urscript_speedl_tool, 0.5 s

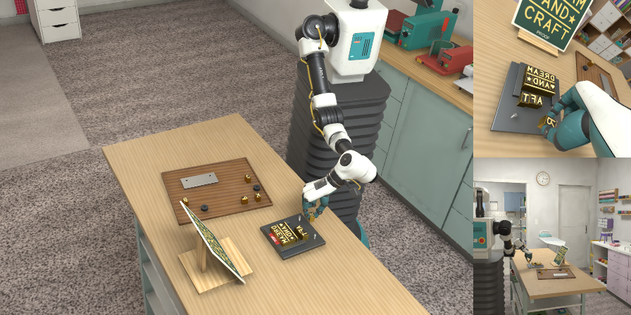R 293 1132 1172, -1 100 0, -99 -1 -11, 3, tips 16 34 124, 16 58 125, 7 45 63, -11 43 56, -22 42 51. Base. Camera 1204, 3 61 79, 100 -4 0

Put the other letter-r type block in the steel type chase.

speedl(in_tool([0.008, -0.001, 0.057, 0.00, 0.00, 0.00]), a=5)
rq_move(255)
set_thumb([-0.003, -0.024, 0.013])
set_index([-0.005, 0.025, 0.014])
set_middle([0.000, 0.000, 0.000])
set_ring([0.000, 0.000, 0.000])
set_little([0.000, 0.000, 0.000])
set_base([0.000, 0.000, 0.000])
